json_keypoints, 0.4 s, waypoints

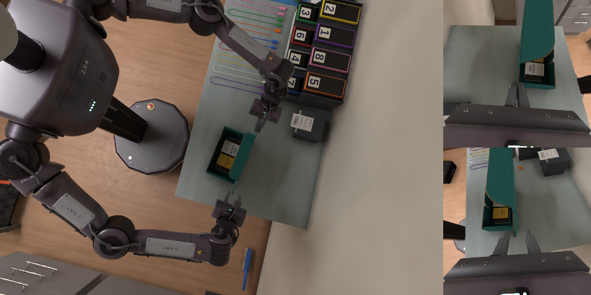R 613 -158 186, 0 57 -82, 100 -1 0, 32. L 616 128 160, 0 -58 -82, -100 1 0, 2. Base. Camera 554 -109 1246, -4 10 -99, 94 34 -1
{"right": {"points": [612.9, -226.7, 284.0, 586.8, -157.7, 185.8, 639.1, -158.1, 185.6]}, "left": {"points": [617.0, 197.2, 257.7, 605.2, 128.2, 159.6, 627.6, 128.0, 159.6]}, "base": [0.0, 0.0, 0.000]}

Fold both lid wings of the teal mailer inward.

{"right": {"points": [606.8, -209.4, 260.5, 588.6, -139.8, 162.4, 628.9, -141.0, 162.3]}, "left": {"points": [616.5, 197.1, 254.4, 605.9, 127.9, 156.5, 625.9, 127.6, 156.5]}, "base": [0.1, 0.0, 0.000]}
